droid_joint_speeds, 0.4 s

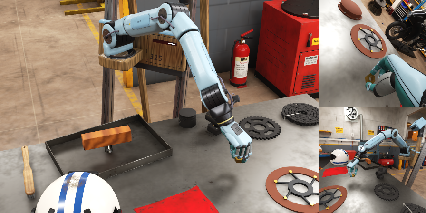R joints -67 60 -18 67 -126 -27 125, 610 658 55, 0 0 -100, 27 96 0, 10, tips 15 30 124, 16 65 125, 6 44 69, -10 41 61, -21 40 55. Torso joints 677. Camera 1825 953 998, -77 -38 -52, -44 90 -1

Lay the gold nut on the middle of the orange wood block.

[0.23, -0.44, 0.16, 0.67, 0.21, 0.23, -0.41, 1.00, 0.000, 0.000, 0.000, 0.000, 0.000, 0.000, 0.000, 0.000, -0.007, 0.000, 0.002, -0.006, -0.001, 0.002, -0.005, 0.000]
